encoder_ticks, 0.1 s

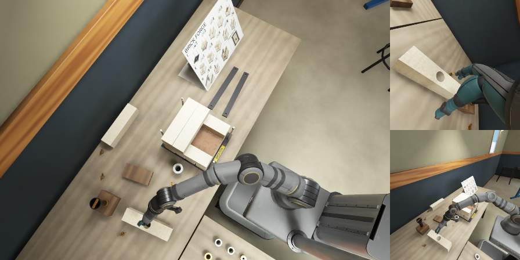R joints -7 60 49 66 -28 33 -41, 533 388 131, 19 -1 -98, 16 99 2, 81, tips 13 -10 103, 18 89 104, 3 89 105. Torso joints 581. Base. Camera 402 235 1243, 14 -23 -96, -86 -51 0
1969,2735,2603,2797,1729,2428,1580,81,13,-10,103,18,89,104,3,89,105,581,0,0,2048

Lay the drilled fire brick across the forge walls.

1867,2874,2646,2591,1716,2523,1420,81,13,-10,103,18,90,104,4,90,105,581,0,0,2048
